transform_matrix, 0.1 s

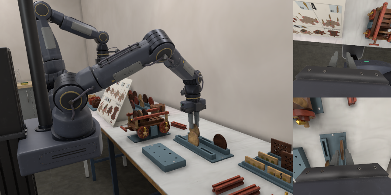R 594 -162 72, 0 0 -100, 100 0 0, 19. L 319 264 292, 0 0 -100, -1 -100 0, 26. Base. Camera -44 -1048 440, 41 89 -20, 90 -43 -8
right matrix: 0.003 1.000 0.001 0.594 1.000 -0.003 -0.002 -0.162 -0.002 0.001 -1.000 0.072; gripper: 0.019
left matrix: 1.000 -0.007 0.001 0.319 -0.007 -1.000 0.000 0.264 0.001 0.000 -1.000 0.292; gripper: 0.026
base: 0.000 0.000 0.000

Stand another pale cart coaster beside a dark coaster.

right matrix: 0.002 1.000 0.003 0.594 1.000 -0.002 -0.001 -0.162 -0.001 0.003 -1.000 0.072; gripper: 0.003
left matrix: 1.000 -0.007 0.001 0.319 -0.007 -1.000 0.001 0.264 0.001 -0.001 -1.000 0.292
